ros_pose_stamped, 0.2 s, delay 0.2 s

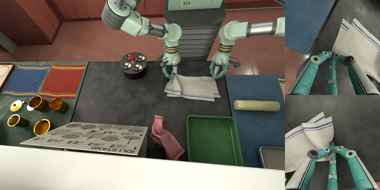R 415 -108 21, 40 4 -91, -78 -50 -36, 2, tips 0 -9 147, 8 6 148, -8 6 147. L 415 132 23, 40 -4 -92, 79 -49 36, 0, tips 0 3 147, 6 -4 149, -9 -6 148. Base. Camera 894 -147 751, -43 -14 -89, -9 99 -12
right_pose: {position: {x: 0.4150, y: -0.1084, z: 0.0213}, orientation: {x: -0.850, y: 0.484, z: -0.169, w: 0.118}}
right_gripper: {position: 0.0023}
right_thumb: {thumb_x: 0.0000, thumb_y: -0.0085, thumb_z: 0.1474}
right_index: {index_x: 0.0075, index_y: 0.0058, index_z: 0.1481}
right_middle: {middle_x: -0.0076, middle_y: 0.0056, middle_z: 0.1470}
left_pose: {position: {x: 0.4149, y: 0.1317, z: 0.0234}, orientation: {x: 0.848, y: 0.489, z: 0.167, w: 0.118}}
left_gripper: {position: 0.0000}
left_thumb: {thumb_x: 0.0000, thumb_y: 0.0035, thumb_z: 0.1472}
left_index: {index_x: 0.0065, index_y: -0.0044, index_z: 0.1489}
left_middle: {middle_x: -0.0092, middle_y: -0.0064, middle_z: 0.1478}
base: {forward: 0.0000, left: 0.0000, turn_left: 0.000}

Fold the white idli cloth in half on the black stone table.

right_pose: {position: {x: 0.4149, y: -0.1083, z: 0.0202}, orientation: {x: -0.850, y: 0.484, z: -0.170, w: 0.120}}
right_gripper: {position: 0.0000}
right_thumb: {thumb_x: 0.0000, thumb_y: 0.0037, thumb_z: 0.1412}
right_index: {index_x: -0.0083, index_y: -0.0045, index_z: 0.1381}
right_middle: {middle_x: 0.0051, middle_y: -0.0029, middle_z: 0.1382}
left_pose: {position: {x: 0.4137, y: 0.1320, z: 0.0222}, orientation: {x: 0.848, y: 0.489, z: 0.170, w: 0.117}}
left_gripper: {position: 0.0023}
left_thumb: {thumb_x: 0.0000, thumb_y: -0.0085, thumb_z: 0.1410}
left_index: {index_x: -0.0105, index_y: 0.0055, index_z: 0.1377}
left_middle: {middle_x: 0.0060, middle_y: 0.0028, middle_z: 0.1385}
base: {forward: 0.0000, left: -0.0002, turn_left: 0.000}
